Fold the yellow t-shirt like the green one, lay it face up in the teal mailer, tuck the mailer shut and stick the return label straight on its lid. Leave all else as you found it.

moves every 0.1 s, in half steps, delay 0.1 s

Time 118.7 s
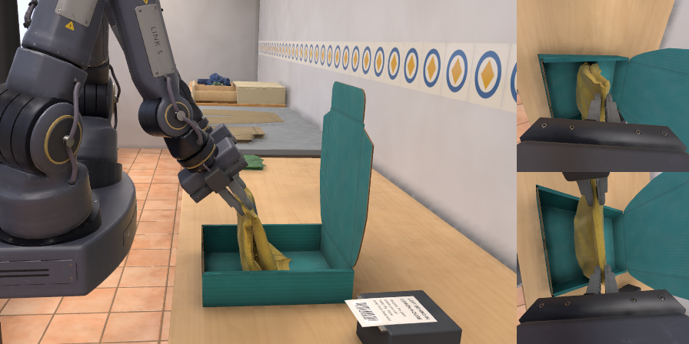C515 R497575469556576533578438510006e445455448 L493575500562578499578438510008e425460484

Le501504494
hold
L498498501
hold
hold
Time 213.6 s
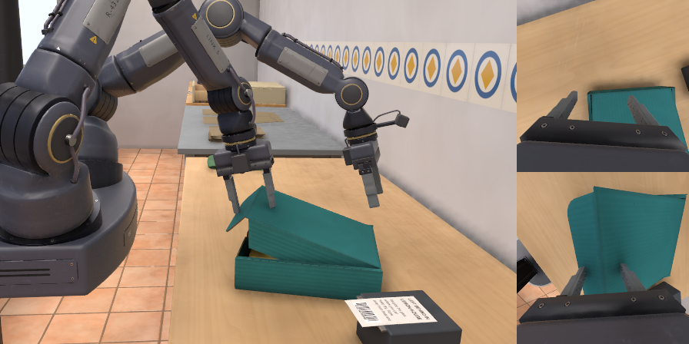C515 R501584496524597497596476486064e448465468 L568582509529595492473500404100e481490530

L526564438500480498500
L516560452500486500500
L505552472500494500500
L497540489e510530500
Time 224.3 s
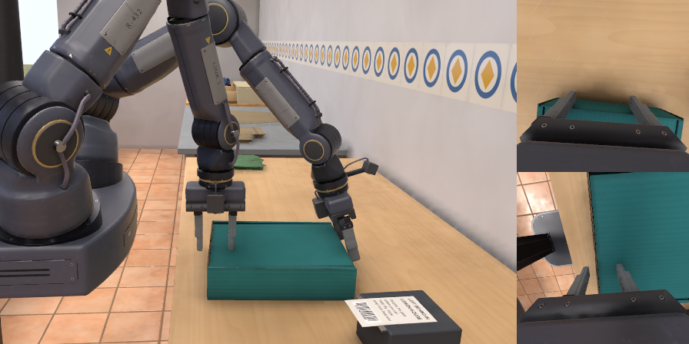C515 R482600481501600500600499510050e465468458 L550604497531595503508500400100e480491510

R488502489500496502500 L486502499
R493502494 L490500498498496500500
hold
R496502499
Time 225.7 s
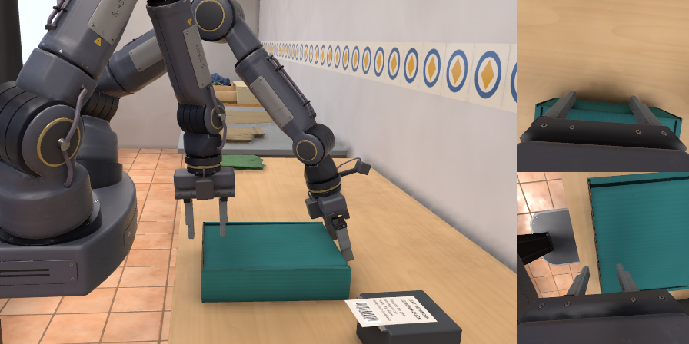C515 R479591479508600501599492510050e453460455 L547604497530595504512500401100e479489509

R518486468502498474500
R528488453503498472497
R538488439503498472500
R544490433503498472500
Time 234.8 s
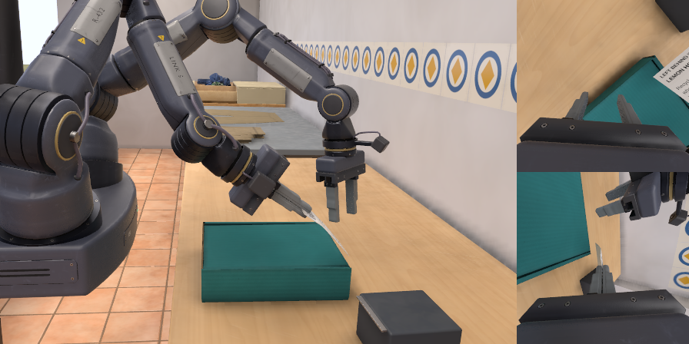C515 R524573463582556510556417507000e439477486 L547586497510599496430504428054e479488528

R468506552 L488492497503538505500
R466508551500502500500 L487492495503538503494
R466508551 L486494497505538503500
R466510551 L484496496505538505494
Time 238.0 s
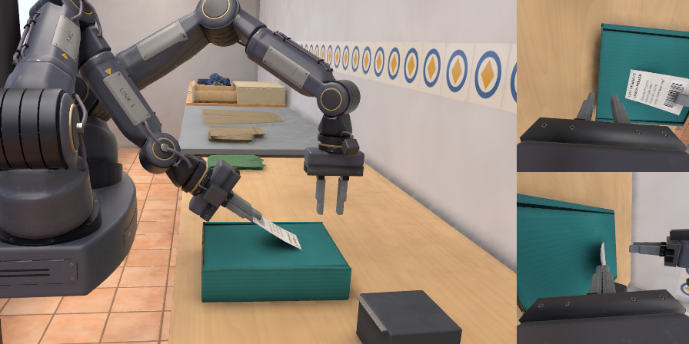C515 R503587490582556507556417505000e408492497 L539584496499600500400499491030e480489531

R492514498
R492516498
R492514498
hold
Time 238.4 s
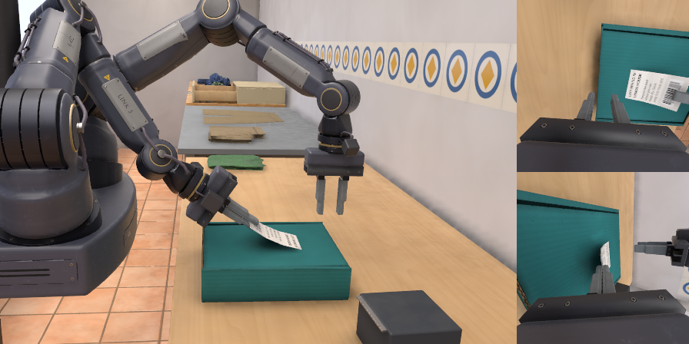C515 R502590490582556507556417505000e408495498 L539584496499600500400499491030e480489531

hold
hold
R498504500 L473504493500500500493
R496508499 L449512489500500500485
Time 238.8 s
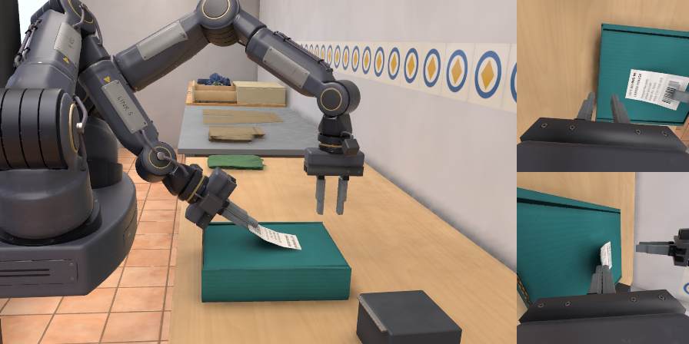C515 R502591489582556507556417505000e408496499 L538584495499600500400499491030e479488531

R496510499 L441514487
R496510499 L448516487500500500479
R499510498 L455518489
R497510497 L459518490500500500487
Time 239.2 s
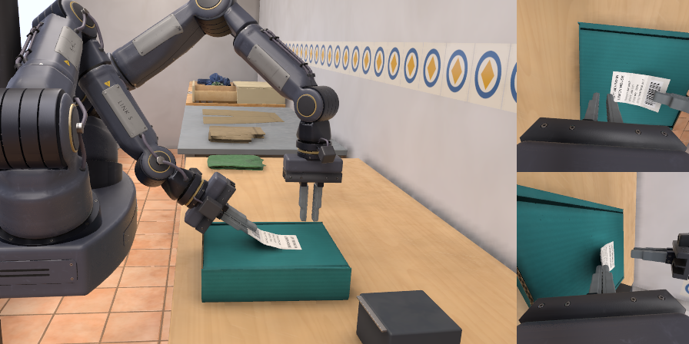C515 R501594489582556507556417505000e408498500 L526588493500600500400499491008e476484531

R496508499 L467518492
R496508499 L475518494
L481522495
L484524496
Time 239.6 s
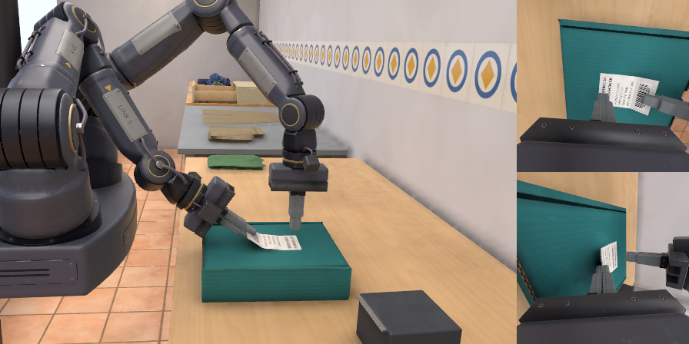C515 R501596489582556507556417505000e408500501 L521593492500600500400500491000e476483530

L488524497
L492520498
L494516499
L496514499
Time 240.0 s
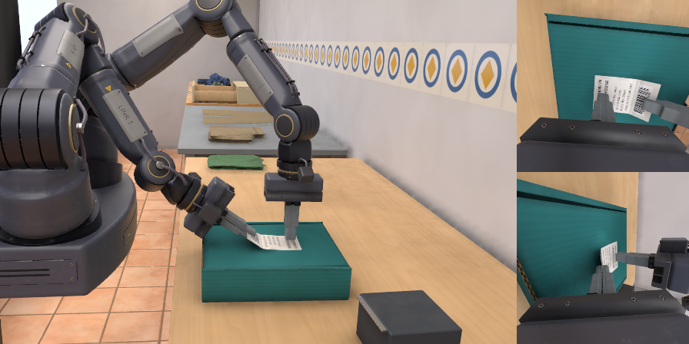C515 R501596489582556507556417505000e408500501 L520597491500600500400500491000e477484529

L499510498
L499508498
L499506498
R498500500 L499508498
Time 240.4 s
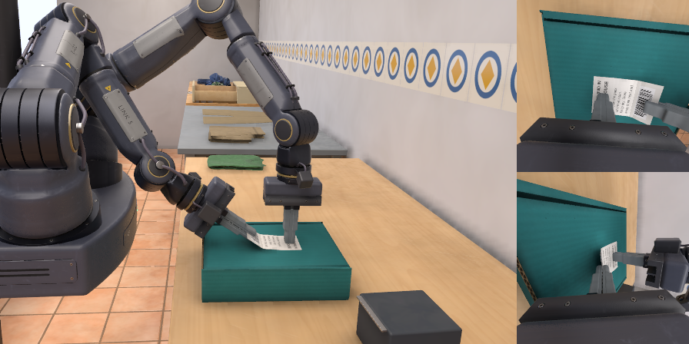C515 R501595489583556507556417505000e408500501 L519599491500600500400500491000e478485529

hold
hold
hold
hold
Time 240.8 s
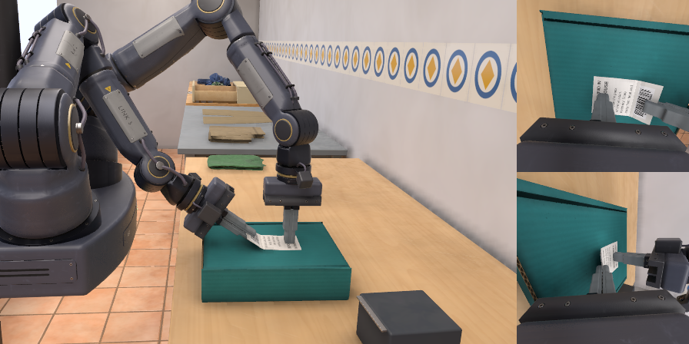C515 R501596489582556507556417505000e408500501 L519599491500600500400500491000e478485529

Re517486496
Re533478494
R498498500500498500515e534476494
R500496500e522484495
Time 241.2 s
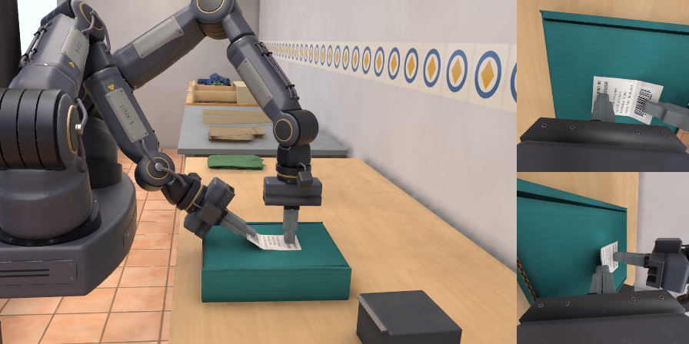C515 R501596489582556507556417505000e413497500 L519599491500600500400500491000e478485529

R500494500e509490496
R498494500502500499500e502496499
hold
R496498499
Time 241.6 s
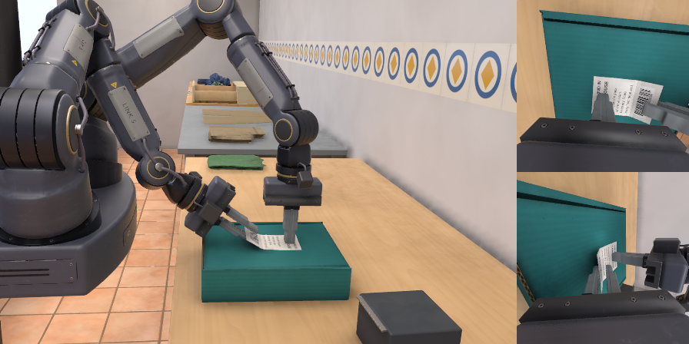C515 R501595489582556507556417505015e414495500 L519599491499600500400499491000e478485529

R494498499
R486496497
R480494497500500502500
R478492497499500504500
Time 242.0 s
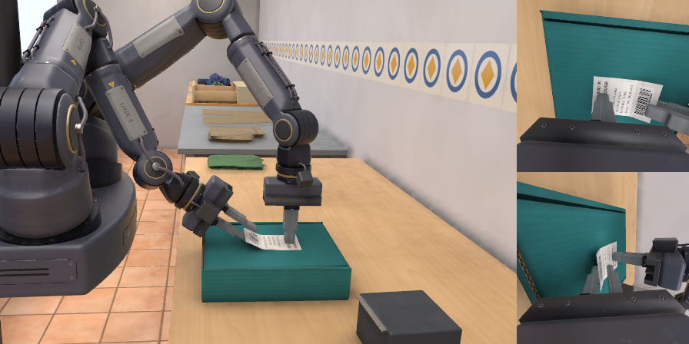C515 R500595489582556508556417505015e413495500 L519599491500600500400500491000e478485528

R481490495
R483488496500500502500
R482486498500500502500
R484484496500500502500e489476485
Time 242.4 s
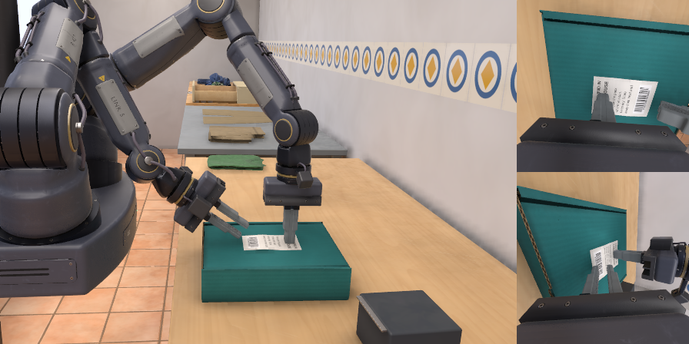C515 R496593489581558507558418505015e409492498 L519599491500600500400500491000e478485529

R485482494501500504512e501468480
R487480486500500508500e511456474
R488476474499500512523
R490472458499500514500
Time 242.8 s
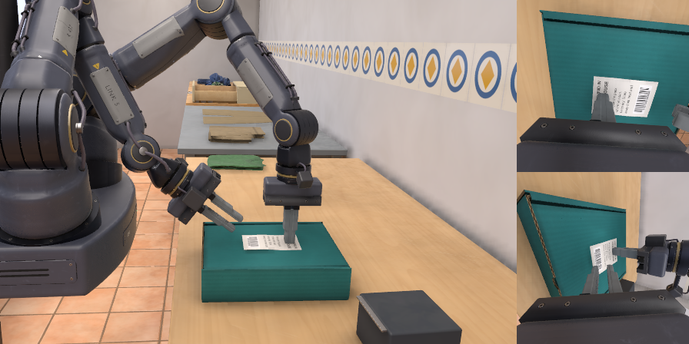C515 R493589487579561507561421506015e409486493 L519599491500600500400500491000e478486529

R493470447499500514534
R497470439499500514500
R499472438499500512515
R502472441500500510500
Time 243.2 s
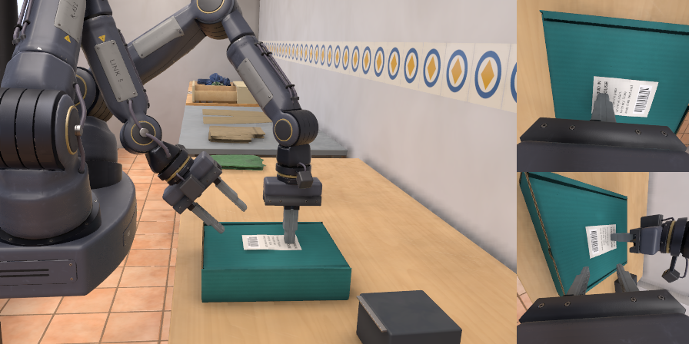C515 R492582474571570507570429506060e420468479 L519599491500600500400500491000e478486529

R503474445500500508510
R504476443498500508500
R504478441498500508510
R505476439498502508500
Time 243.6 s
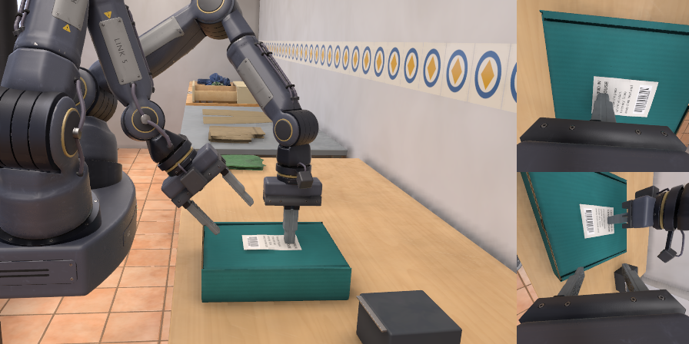C515 R493576462566575506574434507080e428459465 L519599491500600500400500491000e478486529

R505476439500502506510
R503478439500500506500
R506478435498500508510
R506480434498500508500
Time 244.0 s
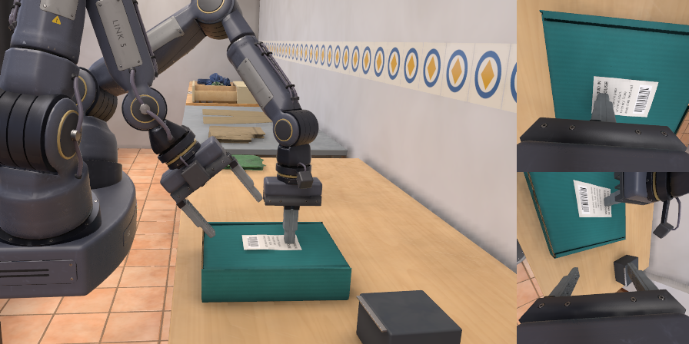C515 R494572449562578506578438507100e432452447 L519599491500600500400500491000e478486529

R505480431498500508510
R505480431499500506500
R503482437499502506500
R501490461499502504500
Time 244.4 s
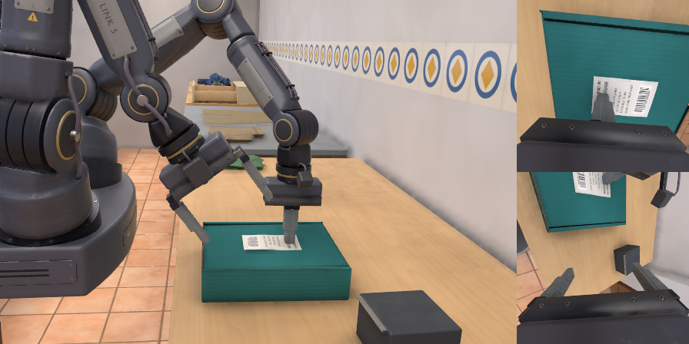C515 R495568437558581506581442508110e431449432 L519599491500600500400500491000e478486529

hold
R500498500
hold
hold
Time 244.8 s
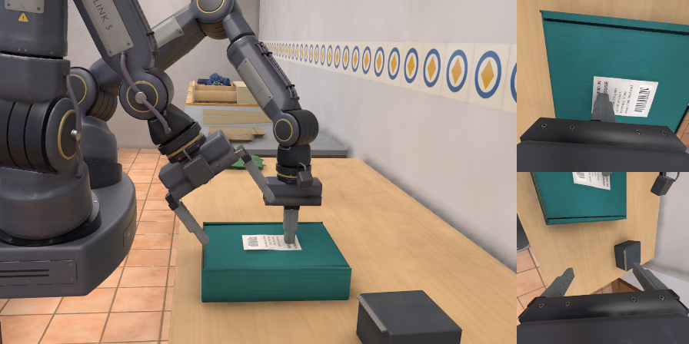C515 R495567434557582505582443508110e429448426 L519599491500600500400500491000e478486529

hold
hold
R500500500
hold
R498500500
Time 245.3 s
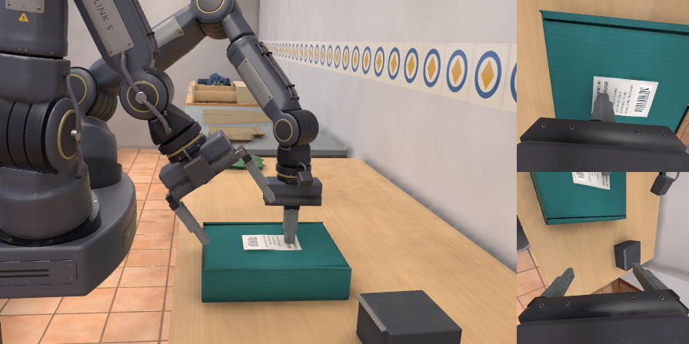C515 R495567434557582505582443507110e429448427 L519599491500600500400500491000e478486529

hold
R498500500
hold
L499500498
L496490499
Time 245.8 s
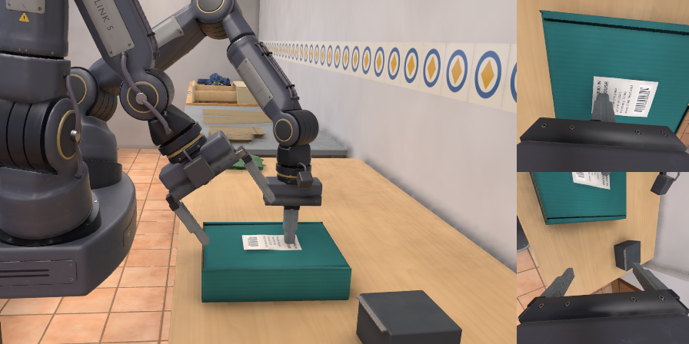C515 R496568433557582505582443507110e430448427 L519599491499600500400499491000e478485529

L484482496
L470478497
L460488496
L457504498
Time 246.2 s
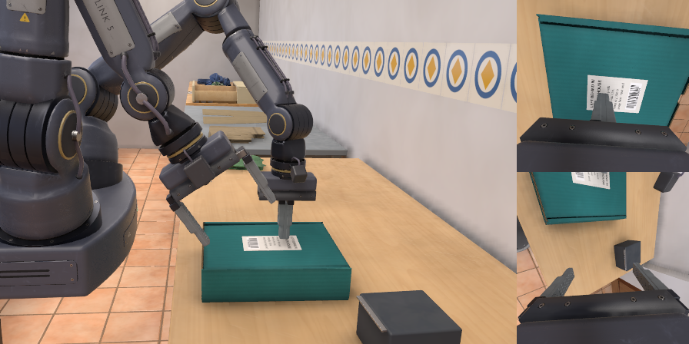C515 R495568433557582505582443507110e429448427 L514595491500600500400500491000e475481529

L466514498
L484514500
L494514500
L498512500
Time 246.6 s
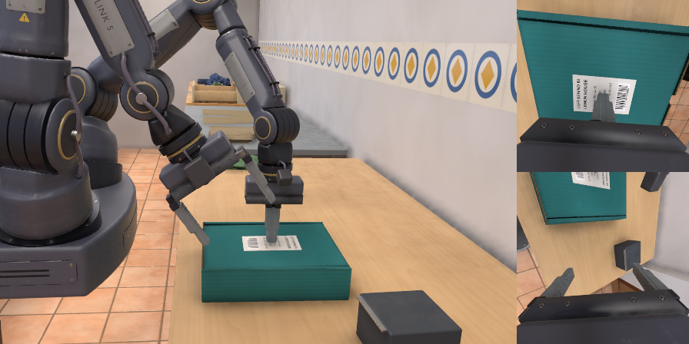C515 R496568433557582505582443507110e430448427 L510599490500600500400500491000e475481528

L498508500
hold
hold
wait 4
L496494499
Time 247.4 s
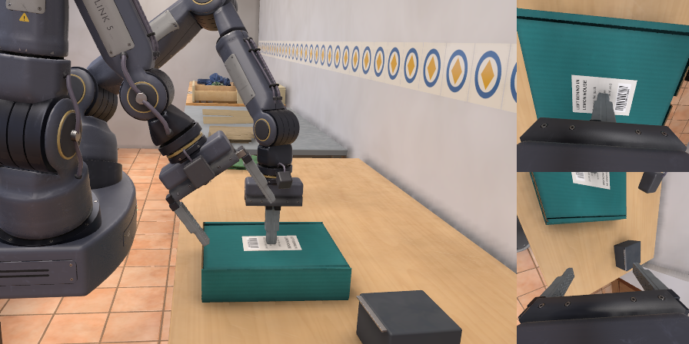C515 R495568433557582505582443507110e430448427 L510599490500600500400500491000e475481528

L492484500
L478478499
L464482497
L456496495
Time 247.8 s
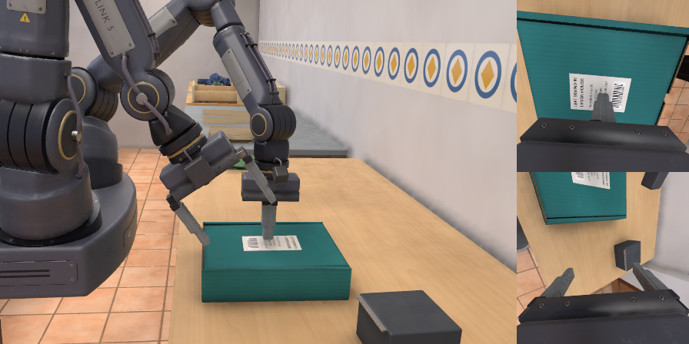C515 R495568433557582505582443507110e429448427 L506596490500600500400500491000e472478528

L460510496
L473516499
L488514499
L496512501
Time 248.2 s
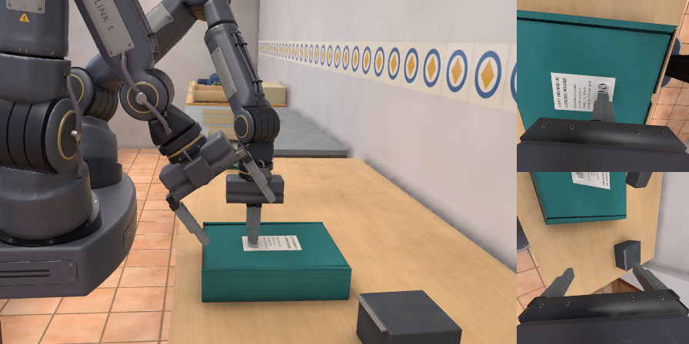C515 R495568433557582505582443507110e430448427 L500598490500600500400500491000e471477527

L498510500
hold
hold
hold
hold
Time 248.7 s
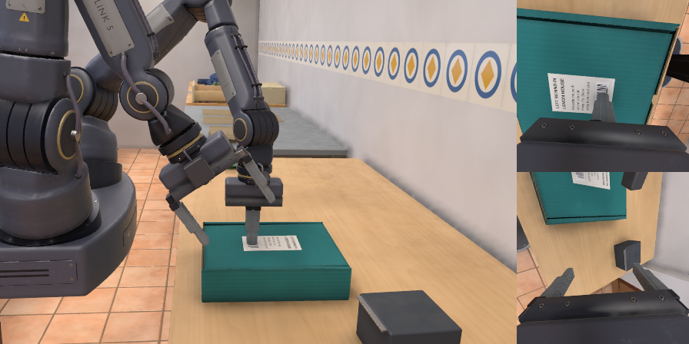C515 R495568433557582505582443507110e430448427 L500599489500600500400500491000e472477526

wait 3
L498498501
L498490501
L498480500
L500472500500500500520
L498468508
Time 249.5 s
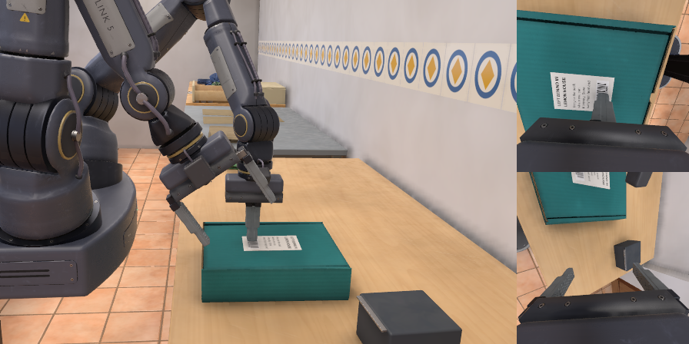C515 R496568433557582505582443507110e430448427 L500596489500600500400500491000e471476527

L498464516500500500540
L497460528
L498458532
L498472524
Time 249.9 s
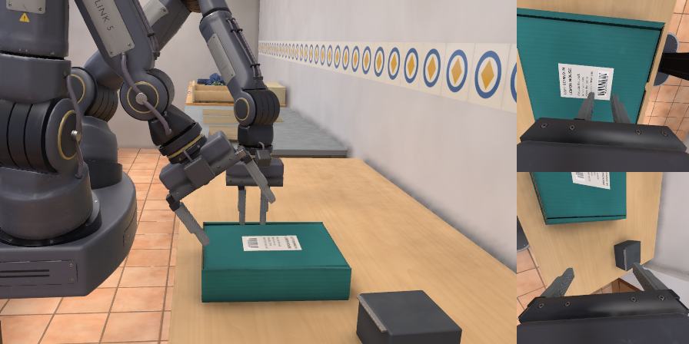C515 R496568433557582505582443507110e430448427 L500588494500600500400500491038e466472531

hold
hold
hold
L498486524500496498510
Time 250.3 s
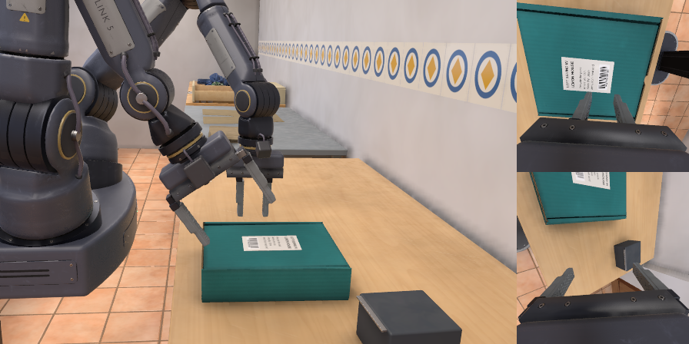C515 R496568433557582505582443507110e430448427 L500586496499600500400499491040e464470534

L496474550500492498520
L495470561500490500500
L495472561500490500530
L496472557500490500500
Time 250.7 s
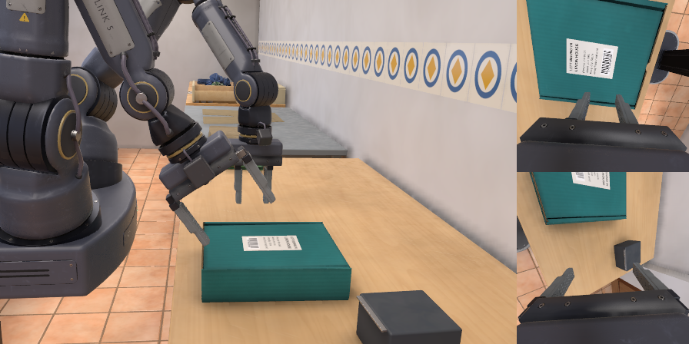C515 R495568434557582505582443508110e430448426 L500581507500600500401500485061e457466542

L496470559500490500519
L494470558500490500500
L494470558500490500510
L496472559500490500500
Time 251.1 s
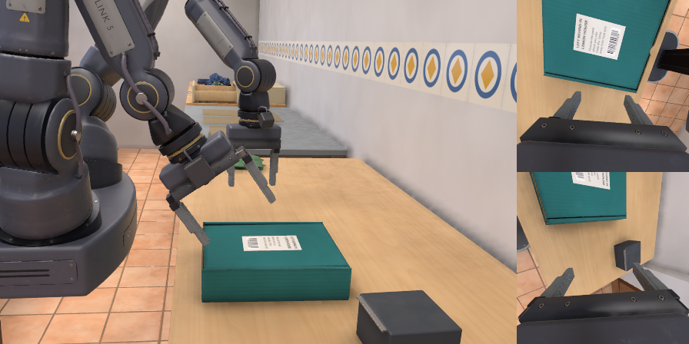C515 R495568434557582505582443507110e430448426 L499575519500600500403500477090e449463549

L496472559500490500510
L496470559502490500500
L496470557502490500510
L496470557500490500500
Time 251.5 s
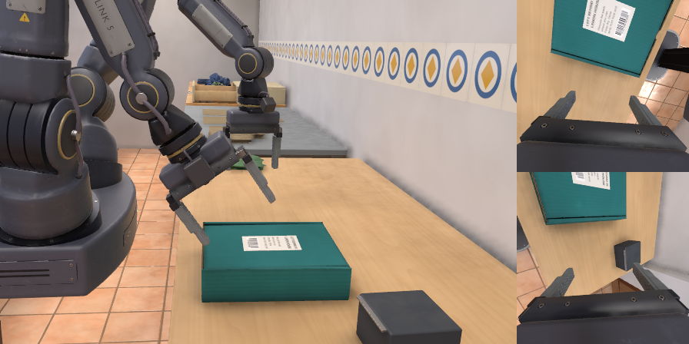C515 R495568434557582505582443507110e430448426 L498569532500600500405500470110e441461553

L495472554500490500500
L496484534
hold
hold
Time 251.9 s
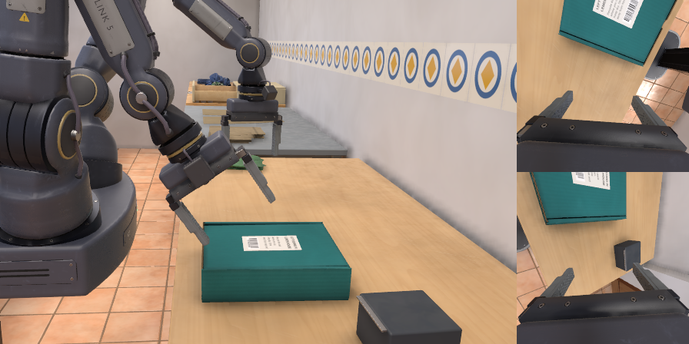C515 R495568434557582505582443508110e430448426 L498565540500600500406500466110e437460555

L499498498
hold
hold
hold
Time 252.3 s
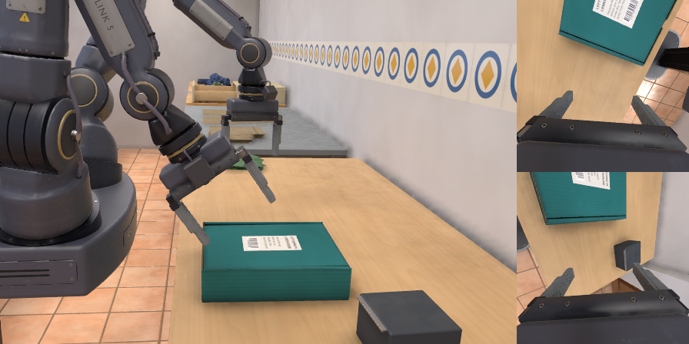C515 R495568434557582505582443507110e430448427 L498565540500600500406500466110e437460555

L499498498
hold
hold
hold
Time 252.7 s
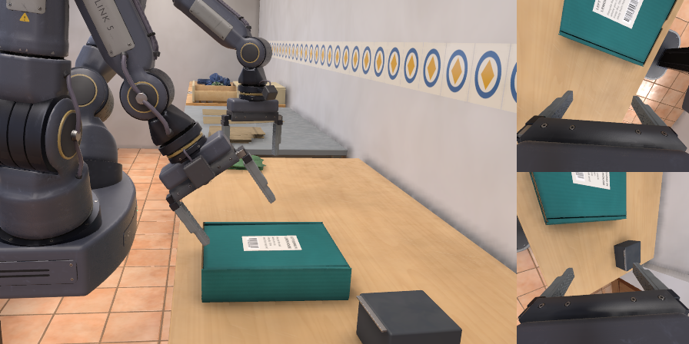C515 R495568434557582505582443507110e430448427 L498565539500600500406500466110e437460555

hold
hold
hold
hold
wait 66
done
